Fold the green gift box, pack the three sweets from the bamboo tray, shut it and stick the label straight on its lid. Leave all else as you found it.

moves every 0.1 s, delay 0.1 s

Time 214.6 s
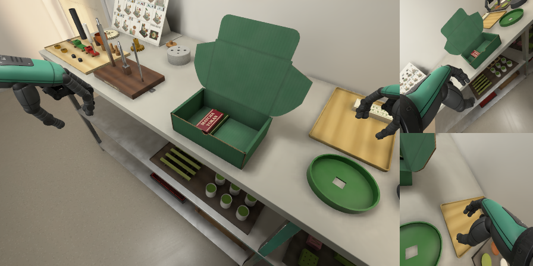C549 R613590336499600499506501600054t515512624i524581625m507581626r490540566l479539560e624568233 L440570319507600505424509436040t515480624i523426625m506426625r490460566l479461559e386575244 E500541

R546506542501521499500
R545506542501521499500
R545506543501521499500
R544507543501521500500
R544507542501521500500
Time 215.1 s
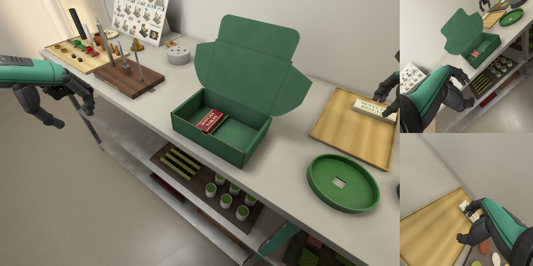C549 R637592358499600500542501591054t515512624i524581625m507581626r490540566l479539560e619566254 L440570319507600505424509436040t515480624i523426625m506426625r490460566l479461559e386575244 E500541

R542507540500520499500
R534505533500516498500
R518503518500509498500
hold
R501501500
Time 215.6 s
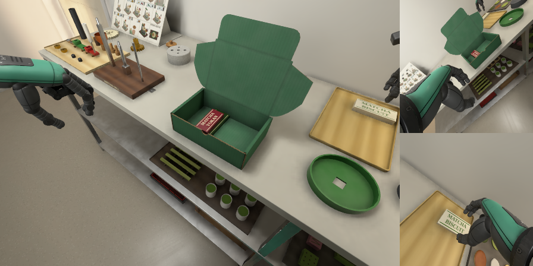C549 R651594370499600499561501579054t515512624i524581625m507581626r490540566l479539560e610561272 L440570319507600505424508436040t515480624i523426625m506426625r490460566l479461559e386575244 E500541

hold
hold
hold
R502510501t500496500i500504500m500504500
R503519502t500491500i500510500m500510500
